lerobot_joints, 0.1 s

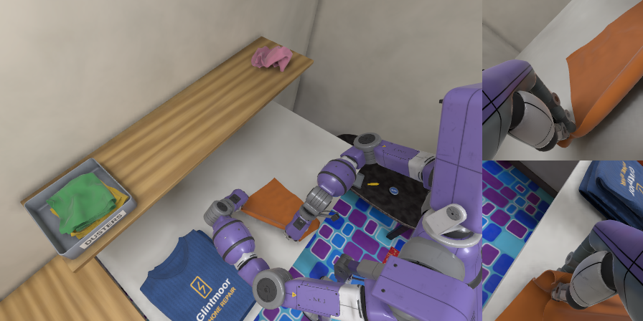R joints 81 25 -91 111 53 -57 -1, 346 70 818, 7 -12 -99, 4 99 -12, 0, tips 15 42 124, 22 51 126, 4 48 126, -13 47 122. L joints 77 28 -53 54 99 -67 -86, 590 120 837, 14 -15 -98, 0 99 -16, 0, tips 11 -44 122, 21 -45 124, 2 -52 128, -12 -47 122. Torso joints 451. Base. Camera 305 451 1826, 36 -42 -83, -76 -65 0
{"right_j1.pos": 80.7, "right_j2.pos": 24.7, "right_j3.pos": -91.0, "right_j4.pos": 111.0, "right_j5.pos": 52.8, "right_j6.pos": -56.9, "right_j7.pos": -0.5, "right_grip.pos": 0, "right_thumb_x.pos": 14.8, "right_thumb_y.pos": 41.7, "right_thumb_z.pos": 124.1, "right_index_x.pos": 21.6, "right_index_y.pos": 50.6, "right_index_z.pos": 125.7, "right_middle_x.pos": 4.0, "right_middle_y.pos": 48.3, "right_middle_z.pos": 126.0, "right_ring_x.pos": -12.6, "right_ring_y.pos": 47.4, "right_ring_z.pos": 122.0, "left_j1.pos": 76.9, "left_j2.pos": 27.7, "left_j3.pos": -52.6, "left_j4.pos": 54.2, "left_j5.pos": 98.9, "left_j6.pos": -67.4, "left_j7.pos": -86.2, "left_grip.pos": 0, "left_thumb_x.pos": 10.9, "left_thumb_y.pos": -44.3, "left_thumb_z.pos": 122.2, "left_index_x.pos": 21.3, "left_index_y.pos": -45.2, "left_index_z.pos": 123.9, "left_middle_x.pos": 2.3, "left_middle_y.pos": -52.5, "left_middle_z.pos": 128.2, "left_ring_x.pos": -12.4, "left_ring_y.pos": -47.0, "left_ring_z.pos": 121.9, "t1.pos": 450.6, "forward.pos": 0.0, "left.pos": 0.0, "turn_left.pos": 0.0}

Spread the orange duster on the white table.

{"right_j1.pos": 81.4, "right_j2.pos": 21.8, "right_j3.pos": -92.1, "right_j4.pos": 108.8, "right_j5.pos": 52.4, "right_j6.pos": -57.0, "right_j7.pos": 0.8, "right_grip.pos": 1, "right_thumb_x.pos": 21.8, "right_thumb_y.pos": 83.3, "right_thumb_z.pos": 98.3, "right_index_x.pos": 17.4, "right_index_y.pos": 23.6, "right_index_z.pos": 110.7, "right_middle_x.pos": 5.2, "right_middle_y.pos": 33.8, "right_middle_z.pos": 117.0, "right_ring_x.pos": -12.5, "right_ring_y.pos": 47.6, "right_ring_z.pos": 121.8, "left_j1.pos": 76.2, "left_j2.pos": 27.4, "left_j3.pos": -51.3, "left_j4.pos": 49.1, "left_j5.pos": 100.4, "left_j6.pos": -68.6, "left_j7.pos": -91.9, "left_grip.pos": 1, "left_thumb_x.pos": 21.1, "left_thumb_y.pos": -79.8, "left_thumb_z.pos": 99.3, "left_index_x.pos": 17.5, "left_index_y.pos": -21.8, "left_index_z.pos": 110.2, "left_middle_x.pos": 5.3, "left_middle_y.pos": -35.0, "left_middle_z.pos": 117.4, "left_ring_x.pos": -12.4, "left_ring_y.pos": -47.6, "left_ring_z.pos": 121.9, "t1.pos": 450.2, "forward.pos": 0.1, "left.pos": -0.1, "turn_left.pos": 0.0}
